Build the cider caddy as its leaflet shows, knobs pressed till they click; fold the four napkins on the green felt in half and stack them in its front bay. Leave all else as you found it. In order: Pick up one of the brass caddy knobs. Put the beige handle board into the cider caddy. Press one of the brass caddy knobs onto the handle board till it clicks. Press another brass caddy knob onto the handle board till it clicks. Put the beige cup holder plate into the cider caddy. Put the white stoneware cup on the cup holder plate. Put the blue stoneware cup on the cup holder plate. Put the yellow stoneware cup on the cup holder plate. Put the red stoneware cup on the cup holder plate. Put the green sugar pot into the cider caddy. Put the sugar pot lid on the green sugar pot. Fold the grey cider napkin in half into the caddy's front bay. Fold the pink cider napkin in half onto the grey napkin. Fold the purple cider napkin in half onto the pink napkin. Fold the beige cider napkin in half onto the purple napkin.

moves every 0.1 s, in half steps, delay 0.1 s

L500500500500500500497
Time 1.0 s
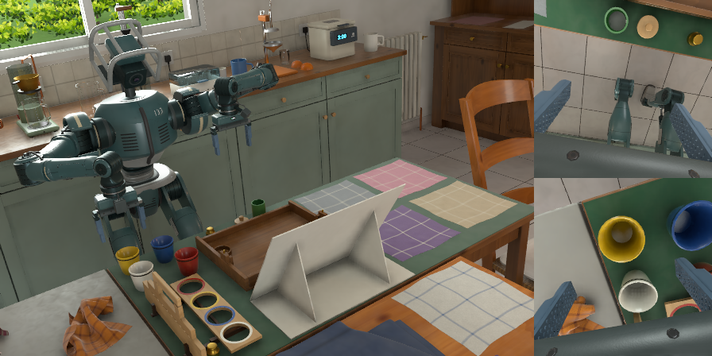C524 R380694595500600500585500553110e312650624 L457669683500600499415499448110e487626751

L497504496
L494512490500500500490
L487526477
L478540464500500500491
L474550455
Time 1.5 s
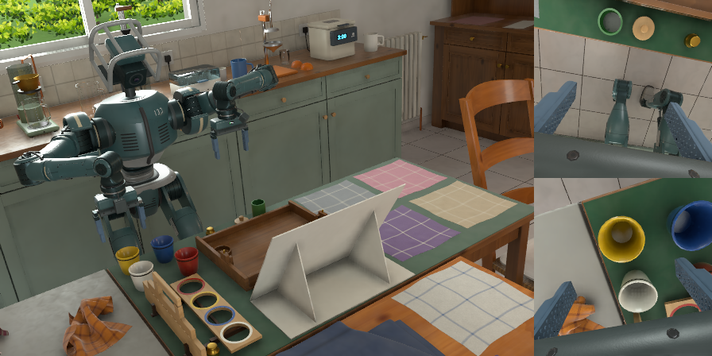C524 R380694595500600500585500553110e312650624 L455673679500600499415499448094e487626749

L471554451500500500490
L469556450
L469556448500500500490e483510442
L470556449
L469556450498500499490
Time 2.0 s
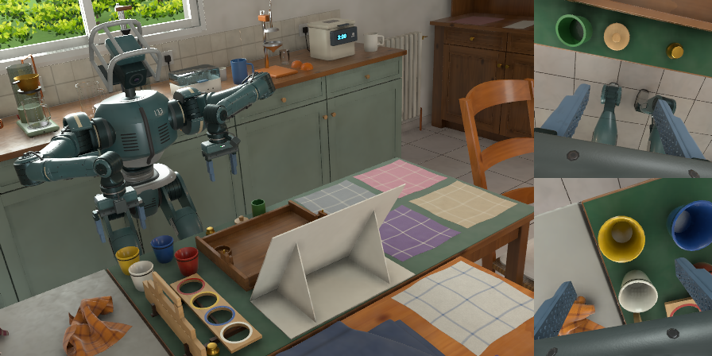C524 R380694595500600500585500553110e312650624 L446688666500600500415500448071e484630733

L469558450
L470556449500500500491
L471554451
L472550454500500500497
L478540464
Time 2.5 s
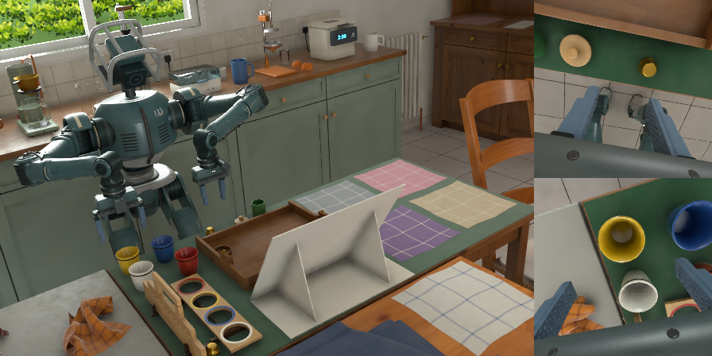C524 R380694595500600500585500553110e312650624 L437705651500600501415500448050e475638715

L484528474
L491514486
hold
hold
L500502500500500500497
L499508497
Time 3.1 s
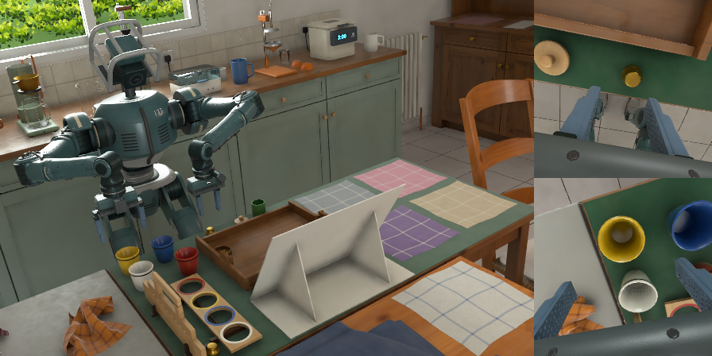C524 R380694595500600500585500553110e312650624 L435709647500600500415500448050e473640711

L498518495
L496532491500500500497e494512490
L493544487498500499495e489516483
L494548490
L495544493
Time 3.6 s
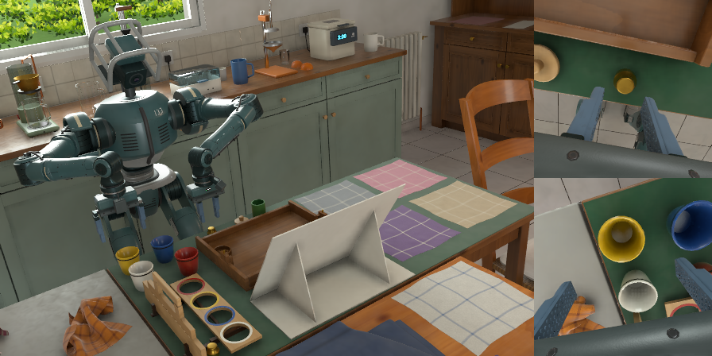C524 R380694595500600500585500553110e312650624 L434717645501600500415500448042e471644708

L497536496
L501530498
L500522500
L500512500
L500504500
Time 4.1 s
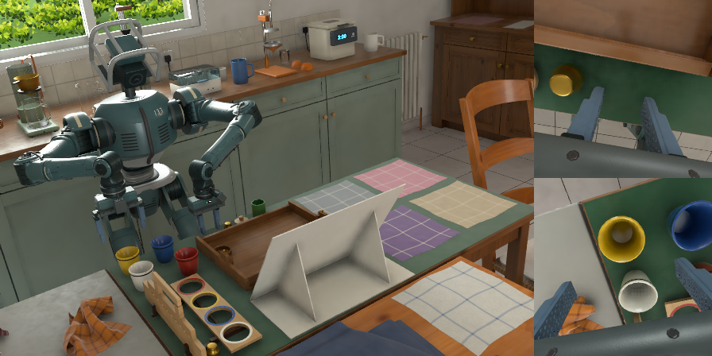C524 R380694595500600500585500553110e312650624 L433725644500600500415500448042e470648706

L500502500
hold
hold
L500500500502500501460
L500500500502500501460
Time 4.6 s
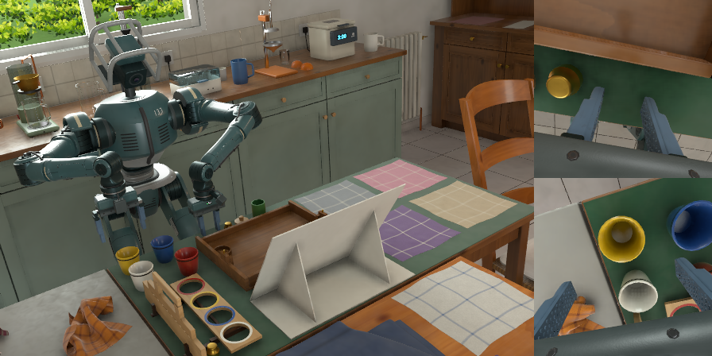C524 R380694595500600500585500553110e312650624 L433726644500600500415500448042e470648706

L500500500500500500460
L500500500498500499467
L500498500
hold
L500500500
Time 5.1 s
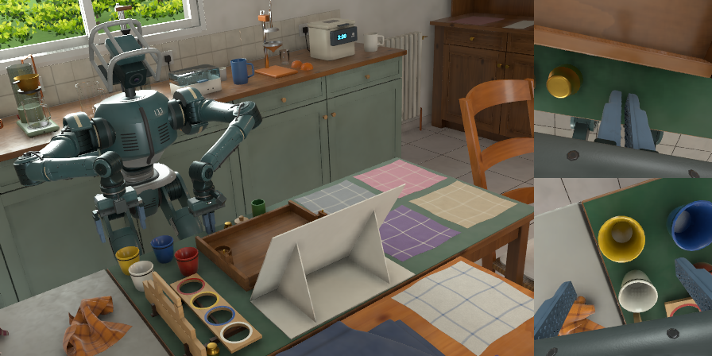C524 R380694595500600500585500553110e312650624 L433726644501600500415500448001e470648706

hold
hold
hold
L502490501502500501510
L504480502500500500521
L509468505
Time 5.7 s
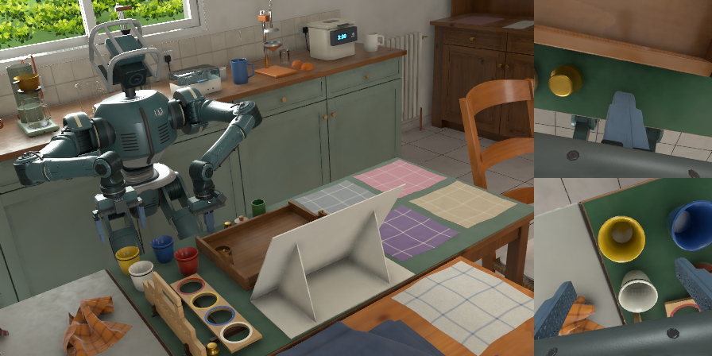C524 R380694595500600500585500553110e312650624 L434724644500600500415500448007e471647707

L514464507500500500522
L525474513
L536490518500500500512
L544498520
L544500520502500501503
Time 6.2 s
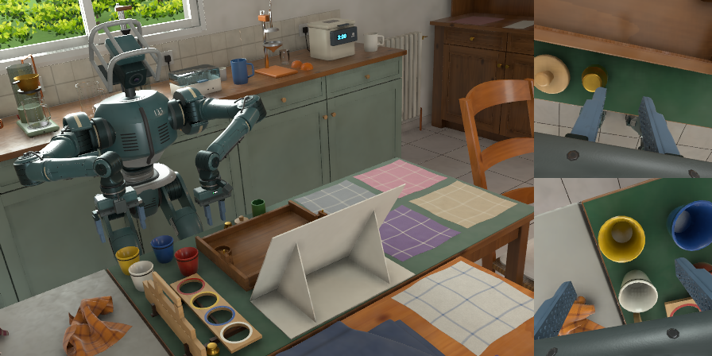C524 R380694595500600500585500553110e312650624 L442718648500600500415500448037e476644713

L536500518
L523504512
L512510506500500500500
L504518502
L500524500e497502496
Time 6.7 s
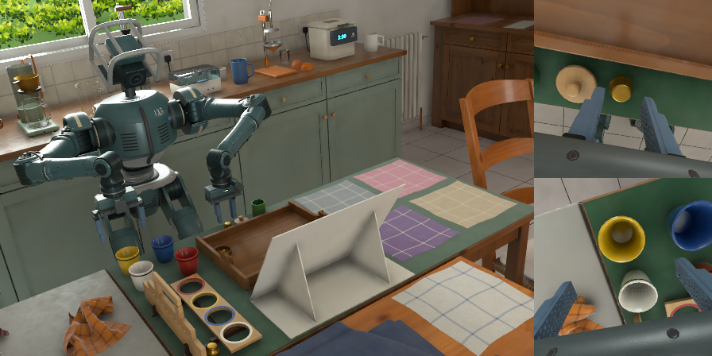C524 R380694595500600500585500553110e312650624 L447720651500600500415500448040e479646717

L500528500e497506494
L500522500
L500516500
L500508500
hold
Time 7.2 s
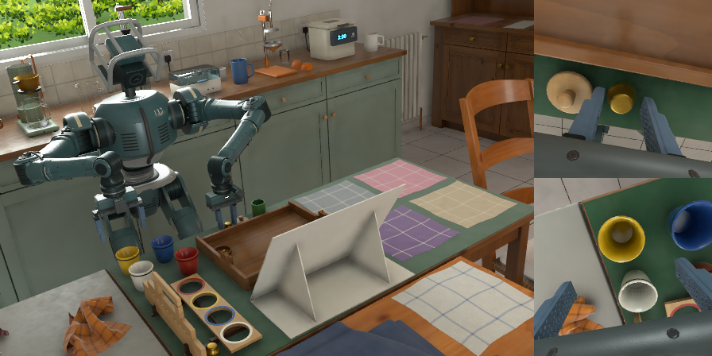C524 R380694595500600500585500553110e312650624 L447725651500600500415500447040e478647716

hold
hold
L500500500500500500460
hold
hold
hold
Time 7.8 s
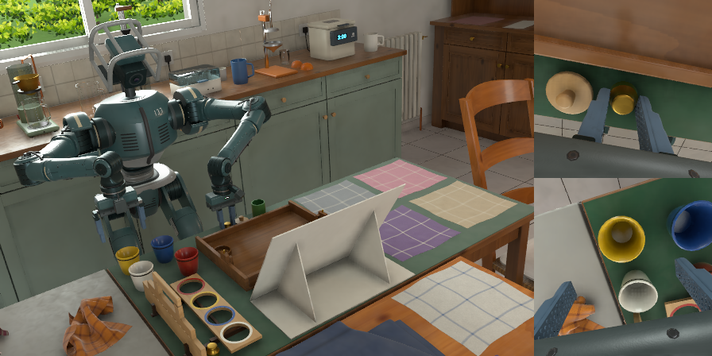C524 R380694595500600500585500553110e312650624 L447724651500600500415500447024e478647716

hold
hold
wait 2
R495496502 L500496500
R487492504500502500491 L500482500
R474484507500506500500 L500454500
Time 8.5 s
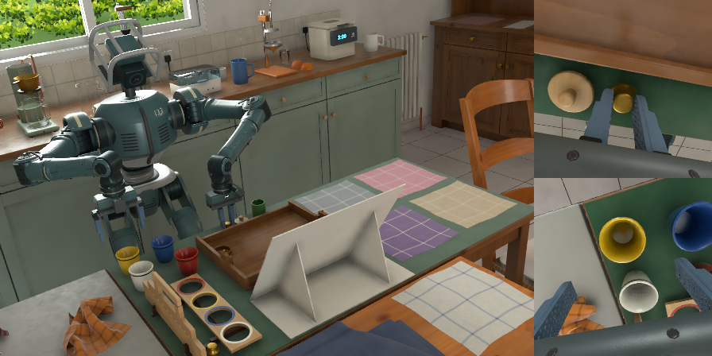C524 R379693595500600500585500553109e310650624 L447723651500600500415500447022e478646716

R465476511500508500482 L500434500
R454470515500508500500 L504426505
R449466516500510500490 L510428512500504500500
R446464517500510500500 L520434526500508500500
R446464517500510500491 L533440540500510500500
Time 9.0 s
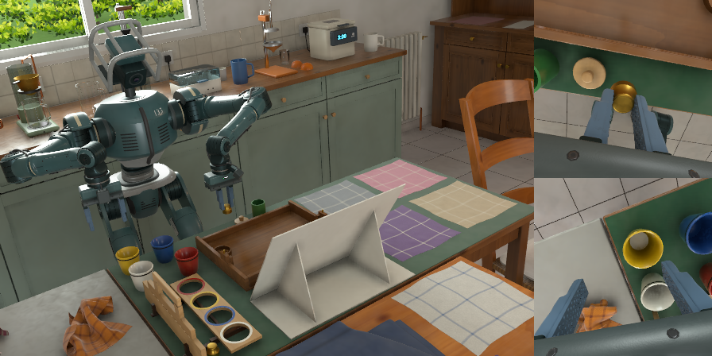C524 R368686598500600500589500546082e301648625 L449706653500600500414500449022e480639720

R446466517502510501500 L542444549500514500500
R448466518502510501490 L546448551500516500500e523478564
R448466518500510500500 L547448553502514501500e520482565
R446466517500510500493 L546448555502514501500e517484563
R451470515500510500500 L545450553500514500500
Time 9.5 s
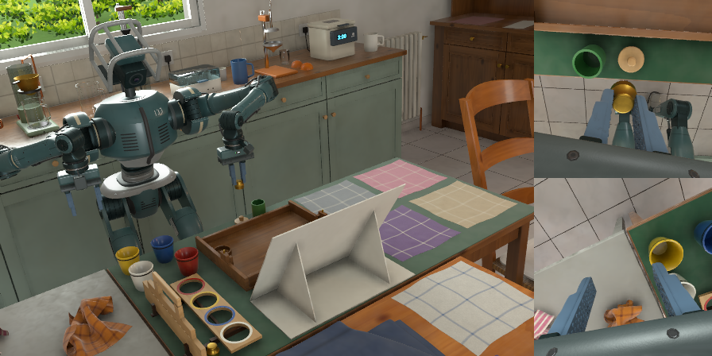C524 R354677603500600500593500537059e288646630 L461691666500600500408499461022e486634736

R460474513502508501497 L540454548500514500500
R473482509502506501500 L532464534503510499500
R484490505 L520478522503506499500
R492496503 L511490510500504500500
R497498501500500500500
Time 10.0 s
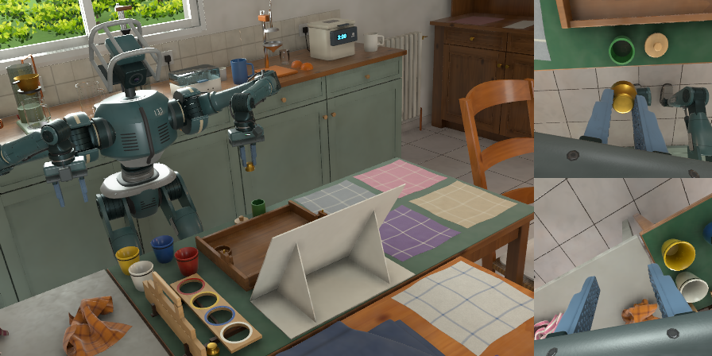C524 R345672606500600500595500532055e281645633 L469682676500600500405500470022e489632749

hold
hold
hold
hold
B506501503
B517503509
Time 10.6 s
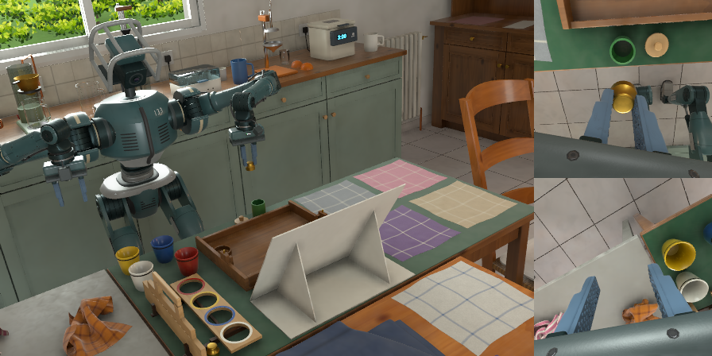C524 R345671606500600500595500532055e281645633 L470681676500600500405500470022e489632749

B530505515
B541508521
B549510525
B555511529
B561512532
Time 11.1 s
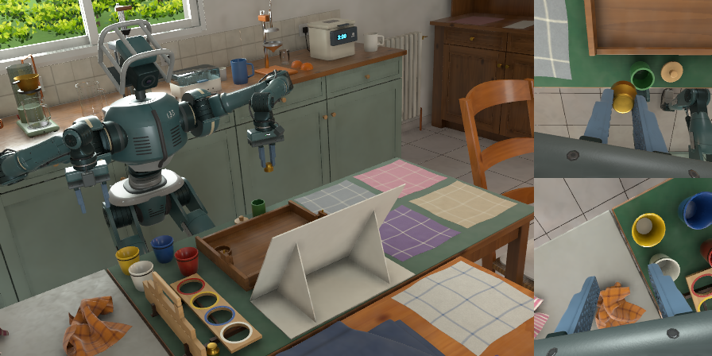C524 R373671588500600500592500540055e307645610 L491681669500600499407500462022e504632743

B563513533
B562513533
B560512531
B555511529
B548509525
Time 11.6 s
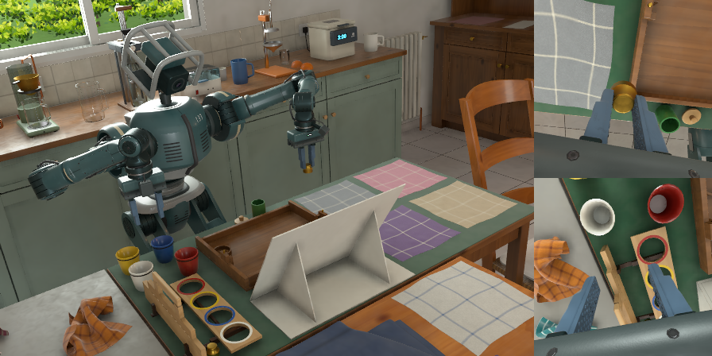C524 R412671568500600500587500550055e340645585 L521681661500600500412500452022e523632738

B539508521
B528506515
B517503509
hold
hold
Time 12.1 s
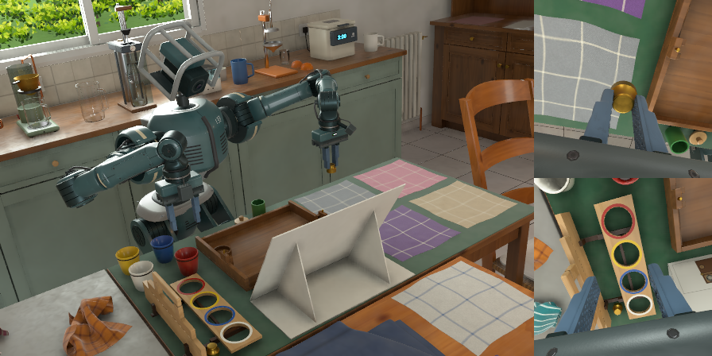C524 R434671559500600500584500555055e365645570 L537682659500600500415499447022e537632735

hold
hold
hold
hold
R494502490
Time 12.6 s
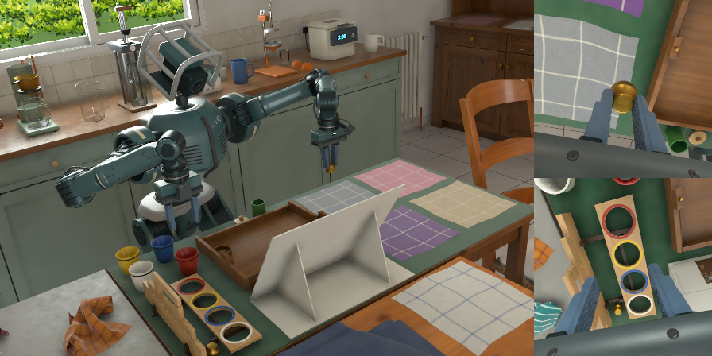C524 R433671560500600500584500555055e364645570 L536681659500600500415500447022e536632735

R491508475500500500496
R483514455
R475518440500500500496
R470520428500498500500
R470522424500498500497
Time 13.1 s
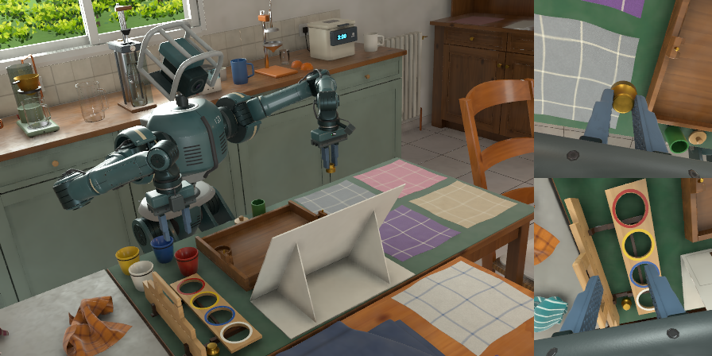C524 R429674549500600500583500555047e362646570 L536681659500600500415500447022e536632735

R472526427
R477528432
R486530441
R494532450
R500526466
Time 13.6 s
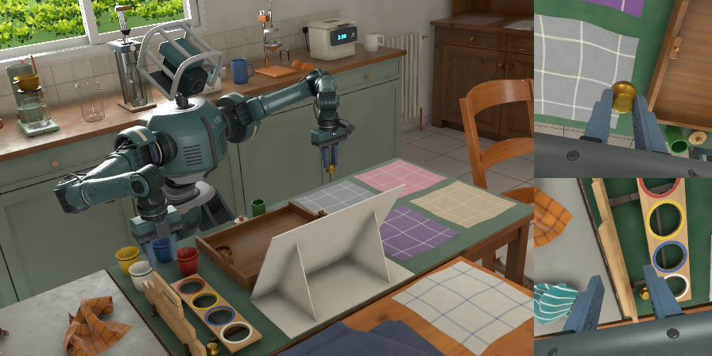C524 R423683529500600501583499556044e364649570 L536681659500600500415500447022e536632735

R501518480
R500508491
hold
hold
hold
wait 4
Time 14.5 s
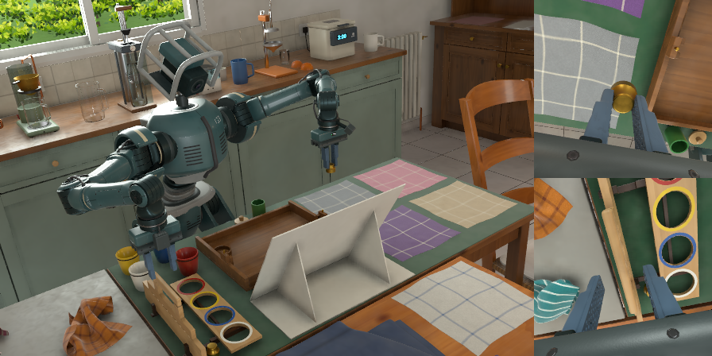C524 R423685526500600500583500556044e365649569 L536681659500600500415500447022e536632735

R500506500
R501516498
R500530496
R501542494
R501550494
R500552496
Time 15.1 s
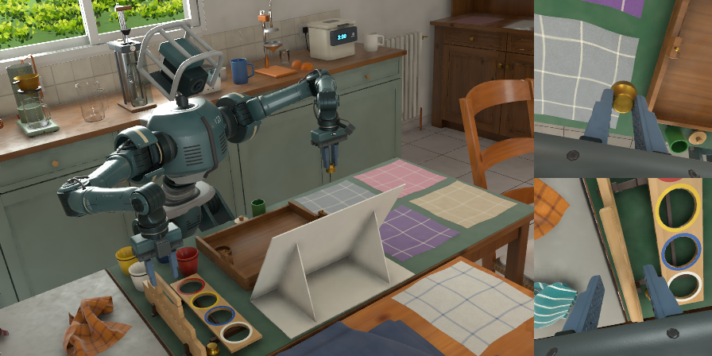C524 R424692526500600501583500556044e364652569 L536681659500600500415500447022e536632735

R501550498
R500546500
R500542500
R500538500
R500530500
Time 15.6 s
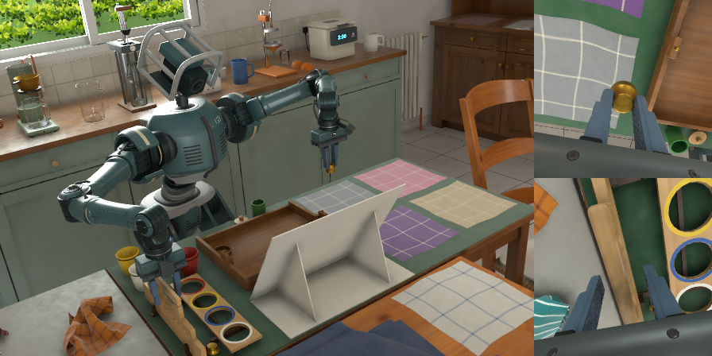C524 R424704525500600501583499556044e363655570 L536681659500600500415500447022e536632735

R500518500e498496499
R500508500
hold
hold
R500500500499500502460
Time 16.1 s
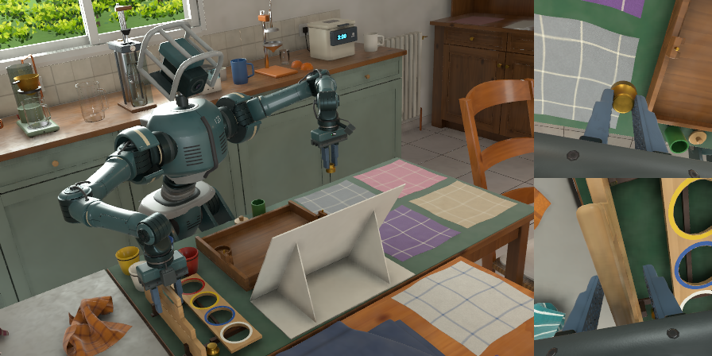C524 R424709525500600501583499556044e363656570 L536681659500600500415500447022e536632735

R500500500499500502460
R500500500500500500460
hold
hold
hold
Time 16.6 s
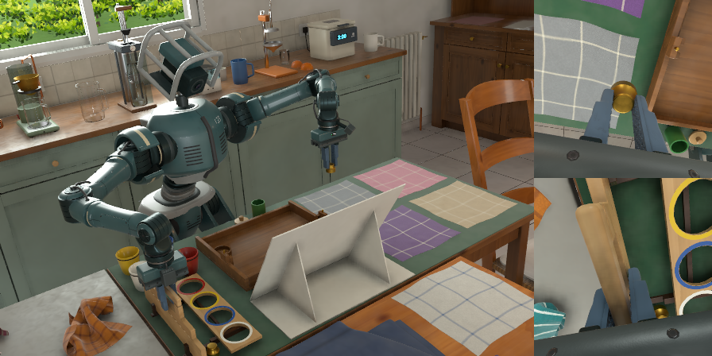C524 R424709525500600500583500556012e363656570 L536681659500600500415500447022e536632735

hold
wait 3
R500492500
R500482500
R500464500
R502450501
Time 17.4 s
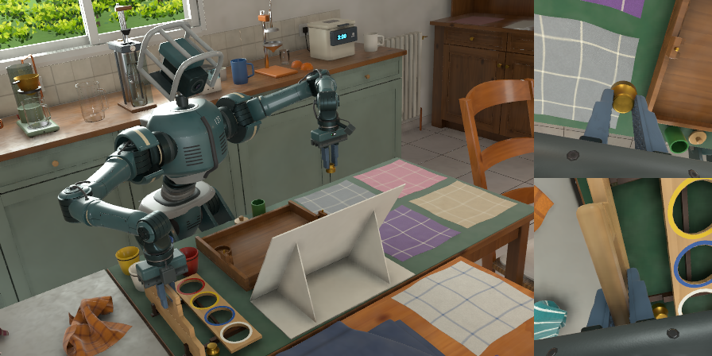C524 R424705525500600500583500556012e363655570 L536681659500600500415500447022e536632735

R501438503
R502434505
R504430513
R508432520500502500500
R515444528500508500500
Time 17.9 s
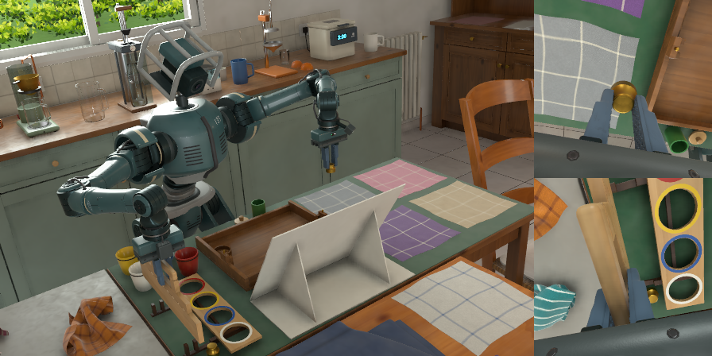C524 R424688528500600500584500555012e364650569 L536681659500600500415500447022e536632735

R522462536500516500500
R532480546500522500500
R538492553500528500500
R541498555500530500500
R541498555501530498500
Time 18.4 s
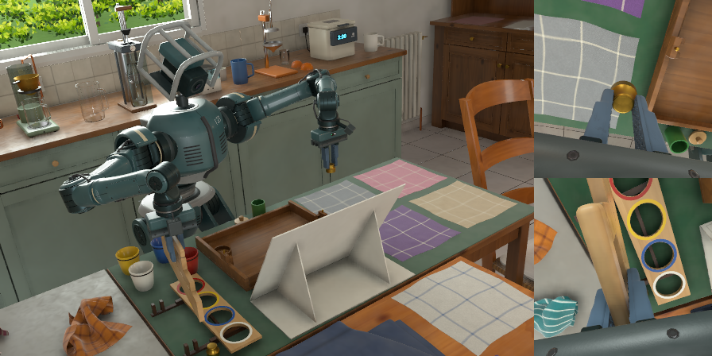C524 R432682539500600500593501538012e366649569 L536681659500600500415500447022e536632735

R541498555501530498500
R541498555500532500500
R543500556500532500500e524492497
R541500555503532499500e529490497
R541498555501530498500
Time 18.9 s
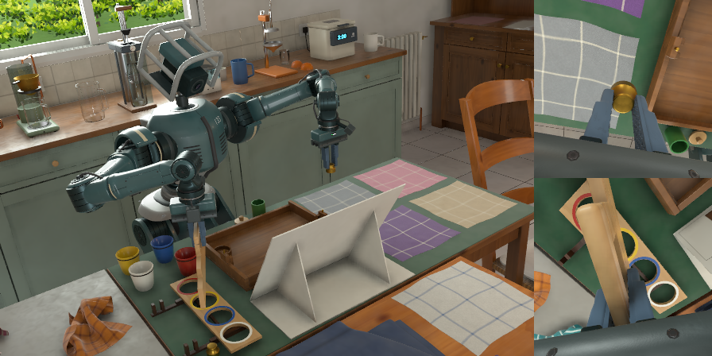C524 R445683555500600500600500506012e373647568 L536681659500600500415500447022e536632735

R541496555500530500500
R541496555500532500500
R541498555500532500500
R541500555500530500500
R540498557500530500500
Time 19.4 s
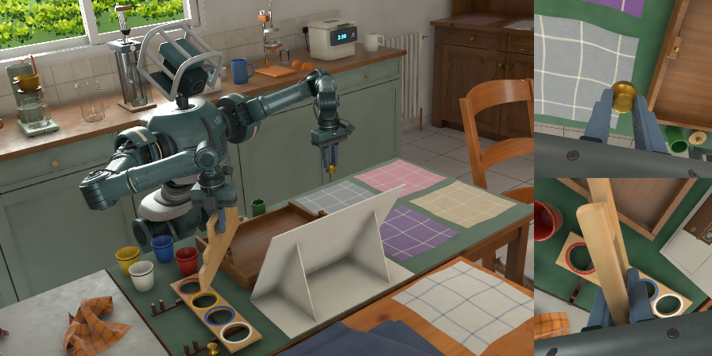C524 R456683570500600500597500477012e383646567 L536681659500600500415500447022e536632735

R541498555501532498500
R541498555501532498500
R541498555500530500500
R541498555500530500500
R541498555502532501500e549486510
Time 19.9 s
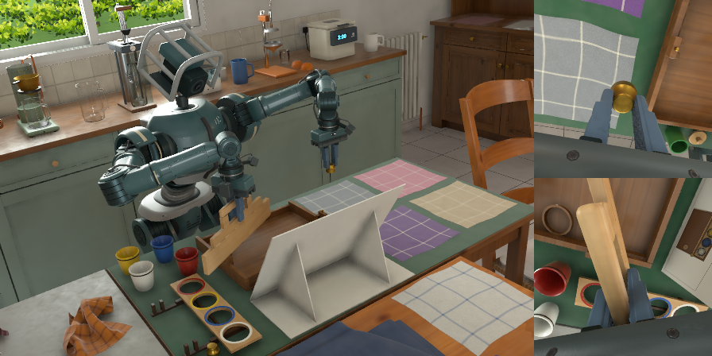C524 R467682585500600500586500449012e396645569 L536681659500600500415500447022e536632735

R541498555502532501500e550484512
R541498555500530500500
R541500555498530499500
R541498555501532498500
R539498554501530498500
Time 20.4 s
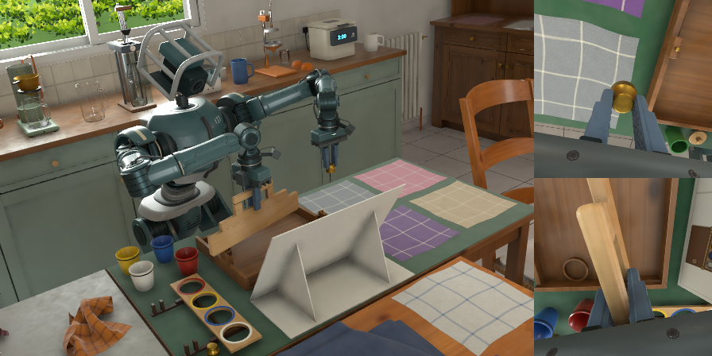C524 R479683601500600500567500426012e410641573 L536681659500600500415500447022e536632735

R538504549500524500500
R535510541500518500500
R529518531500510500500
R525522522
R517520515
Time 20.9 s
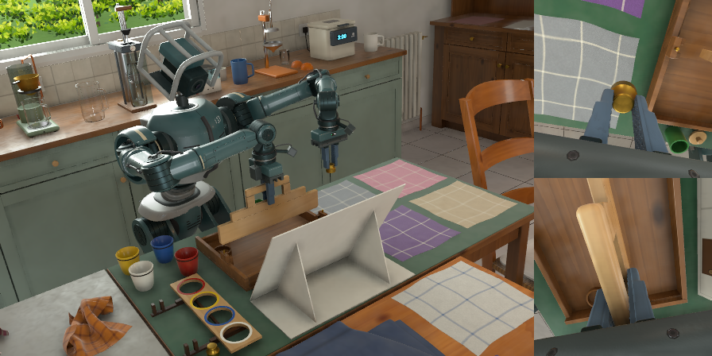C524 R487686610500600500556500417012e419641577 L536681659500600500415500447022e536632735

R511512510
R504504505
hold
hold
R500500500
R500504500
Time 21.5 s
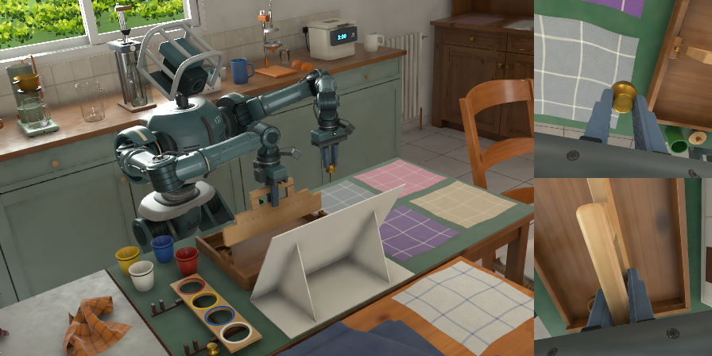C524 R489688612500600500556500417012e422643578 L536681659500600500415500447022e536632735

R499510502
R501514503
R501514503
R501514503
R501512503
